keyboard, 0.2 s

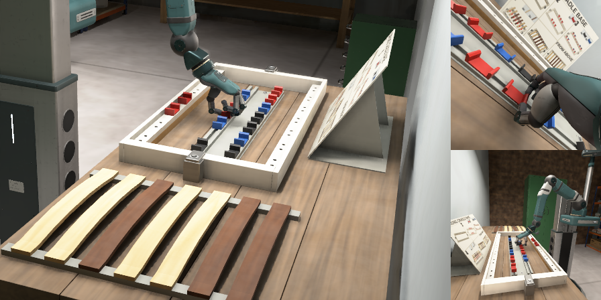R 49 631 1665, 7 100 -2, 96 -7 -28, 12, tips 17 27 106, 18 64 107, 6 43 72. Base. Camera 649, 3 40 92, 100 -7 0

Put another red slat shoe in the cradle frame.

> r12 x12 thumb 0 2 -1 index 0 -2 0 middle 0 0 -2
